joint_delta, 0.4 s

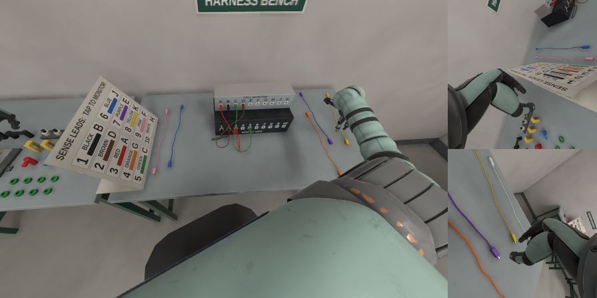R joints -2 58 21 72 53 -112 107, 242 -742 102, -16 4 -99, -22 -98 0, 15, tips 13 20 104, 13 59 105, 5 37 62. L joints 66 87 -51 105 112 -68 6, 500 325 352, 17 18 -97, -72 70 0, 15, tips 13 -20 104, 13 -59 105, 5 -36 62. Torso joints 360. Base. Head -26 55. Camera 71 -33 628, 49 -25 -83, -44 -90 1

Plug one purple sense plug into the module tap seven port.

R558469448380432559538499t500500500i500500500m500500500 L500502501502501500500501t500501501i500500500m500499500 B500500500
